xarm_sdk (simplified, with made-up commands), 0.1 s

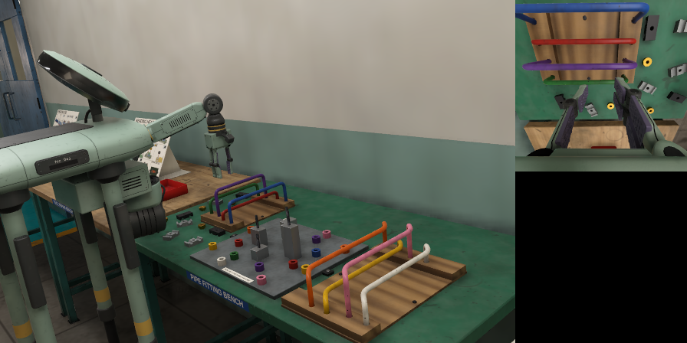R 639 173 162, 0 0 -100, -100 2 0, 43. Base. Camera -365 -1365 652, 58 77 -27, 77 -62 -13
arm.set_servo_cartesian([638.5, 172.9, 162.1, 179.8, -0.3, -91.2])
arm.set_gripper_position(306)
base.move(0.0, 0.0, 0.0)

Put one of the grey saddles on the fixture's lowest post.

arm.set_servo_cartesian([655.6, 225.7, 151.1, 180.2, 0.1, -82.7])
base.move(0.0, -0.2, 0.0)
